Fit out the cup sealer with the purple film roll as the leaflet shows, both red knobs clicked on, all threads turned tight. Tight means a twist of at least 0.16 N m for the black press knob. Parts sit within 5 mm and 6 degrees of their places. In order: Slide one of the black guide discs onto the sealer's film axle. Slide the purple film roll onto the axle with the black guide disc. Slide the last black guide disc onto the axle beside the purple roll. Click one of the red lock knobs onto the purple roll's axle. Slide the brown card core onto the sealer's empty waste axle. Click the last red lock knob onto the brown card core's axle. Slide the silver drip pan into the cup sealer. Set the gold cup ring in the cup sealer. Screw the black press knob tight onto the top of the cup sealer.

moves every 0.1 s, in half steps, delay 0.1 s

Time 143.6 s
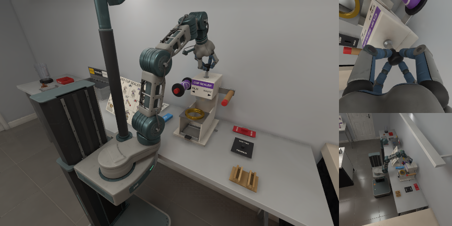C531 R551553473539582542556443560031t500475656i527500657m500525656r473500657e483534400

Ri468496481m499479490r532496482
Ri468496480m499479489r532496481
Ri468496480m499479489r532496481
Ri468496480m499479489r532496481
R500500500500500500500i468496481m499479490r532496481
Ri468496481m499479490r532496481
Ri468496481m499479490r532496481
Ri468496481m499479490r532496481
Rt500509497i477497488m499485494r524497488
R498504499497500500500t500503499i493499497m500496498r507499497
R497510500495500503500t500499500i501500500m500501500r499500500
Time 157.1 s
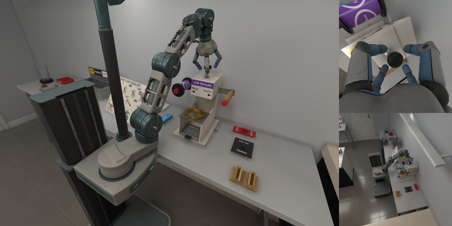C531 R552555475527591532596477485064t500459657i542500657m500542657r458500657e493540416

R500500497476418473500
R498498499476420473500
R499500502477420475500
R500500500483438480500
R501500498491468489500
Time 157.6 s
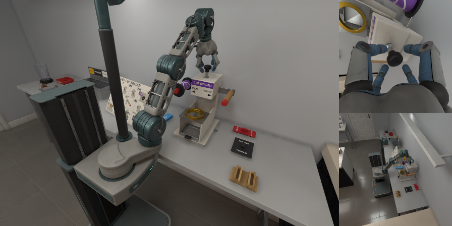C531 R552555475526591531566459564064t500459657i542500657m500542657r458500657e500543413

hold
hold
hold
hold
hold
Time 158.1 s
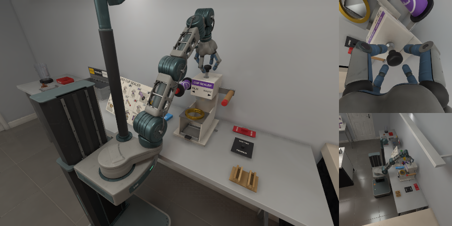C531 R552555475527591531559459570064t500459657i542500657m500542657r458500657e500543413

hold
R501500498
hold
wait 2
R500502500t500504500i496500500m500496500r504500500
R500504500503502500500
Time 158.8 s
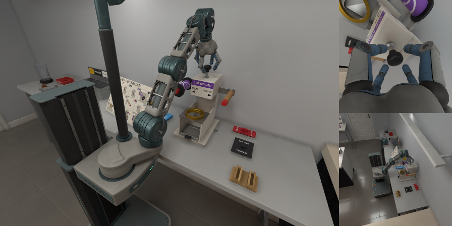C531 R553555474527591531559459570064t500459657i541500657m500541657r458500657e500543413

R500504500t500504500i496500500
Rt500504501i496500501m500496501r504500501
R502502501501500498500t500504501i496500501
Rt500505500i496500500m500496500r504500500
R498500499t500506500i494500500m500495500r505500500
